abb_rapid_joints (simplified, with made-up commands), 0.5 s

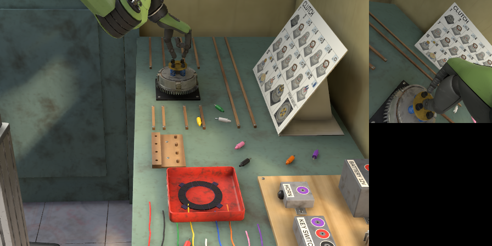R joints -3 40 89 -86 79, 380 -524 122, -12 -7 -99, 19 -98 4, 6, tips 14 32 124, 16 62 125, 6 44 70, -10 40 63. Torso joints 918. Base. Camera -1148 -604 814, 85 3 -53, 5 -100 3
MoveAbsJ [-2.5,40.2,89.0,-86.2,78.8], v10, fine, tool0;
g_MoveTo 6.3;
Set_thumb [14.0,31.7,124.3];
Set_index [16.0,61.9,125.5];
Set_middle [6.3,44.2,69.7];
Set_ring [-10.2,40.2,63.4];
Set_torso [918.3];
Set_base [0.0,0.0,0.0];

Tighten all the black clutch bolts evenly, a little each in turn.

MoveAbsJ [-10.1,43.1,90.2,-64.3,45.4], v200, fine, tool0;
g_MoveTo 6.1;
Set_thumb [14.2,31.5,124.3];
Set_index [16.0,61.3,125.4];
Set_middle [6.4,44.1,73.6];
Set_ring [-10.2,40.3,64.9];
